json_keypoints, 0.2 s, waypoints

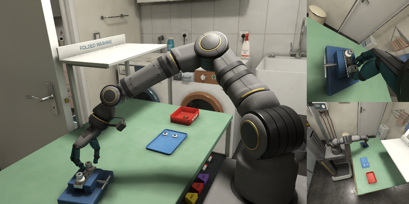R 536 101 82, 0 0 -100, 54 84 0, 27, tips 12 19 105, 20 59 105, 5 59 105. Base. Camera 35 534 512, 48 -80 -36, -87 -49 -6
{"arm": {"points": [535.7, 101.0, 202.4, 523.0, 80.9, 82.4, 548.7, 120.6, 82.4], "thumb": [12.4, 19.3, 104.9], "index": [20.2, 59.1, 105.3], "middle": [4.9, 59.3, 105.3]}, "base": [0.0, 0.0, 0.000]}

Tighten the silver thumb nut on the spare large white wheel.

{"arm": {"points": [535.8, 101.7, 201.9, 523.3, 82.7, 81.9, 548.0, 120.8, 81.9], "thumb": [12.4, 21.8, 104.9], "index": [20.2, 57.6, 105.3], "middle": [4.9, 58.3, 104.9]}, "base": [0.0, 0.1, 0.000]}
